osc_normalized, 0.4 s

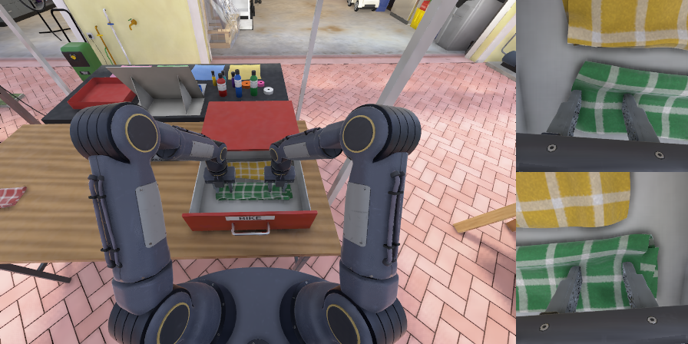R 481 -78 35, 0 2 -100, 3 -100 -2, 45. L 478 139 34, 0 -2 -100, 2 -100 2, 46. Base. Head 0 52. Camera 48 0 693, 62 0 -78, 0 -100 0

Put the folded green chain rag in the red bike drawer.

[-0.004, -0.038, 0.001, 0.000, 0.000, 0.000, 0.17, 0.000, 0.000, 0.000, 0.000, 0.000, 0.000, 0.16, 0.000, 0.000, 0.000, 0.000, 0.000]
